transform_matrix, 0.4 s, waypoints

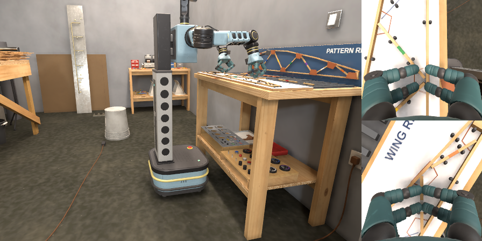R 345 -482 884, 18 -29 -94, -86 -52 0, 0, tips 19 -6 108, 19 7 109, -19 7 109, -19 -7 109. L 308 -139 888, 0 -42 -91, -100 0 0, 8, tips 19 12 109, 19 -12 109, -19 -12 109, -19 12 109. Base. Camera -354 -1561 998, 23 93 -28, 97 -24 0
right matrix: 0.483 -0.857 0.180 0.345 -0.806 -0.515 -0.291 -0.482 0.342 -0.004 -0.940 0.884; gripper: 0.000; thumb: 0.019 -0.006 0.108; index: 0.019 0.007 0.109; middle: -0.019 0.007 0.109; ring: -0.019 -0.007 0.109
left matrix: -0.001 -1.000 -0.001 0.308 -0.908 0.002 -0.419 -0.139 0.419 0.000 -0.908 0.888; gripper: 0.008; thumb: 0.019 0.012 0.109; index: 0.019 -0.012 0.109; middle: -0.019 -0.012 0.109; ring: -0.019 0.012 0.109
base: 0.000 0.000 0.000

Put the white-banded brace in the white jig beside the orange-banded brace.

right matrix: 0.478 -0.861 0.170 0.345 -0.812 -0.508 -0.287 -0.482 0.333 -0.001 -0.943 0.879; thumb: 0.019 -0.006 0.107; index: 0.019 0.005 0.107; middle: -0.019 0.003 0.107; ring: -0.019 -0.003 0.107
left matrix: 0.039 -0.999 0.016 0.306 -0.910 -0.042 -0.412 -0.139 0.413 0.002 -0.911 0.889; gripper: 0.009; index: 0.019 -0.013 0.109; ring: -0.019 0.013 0.109
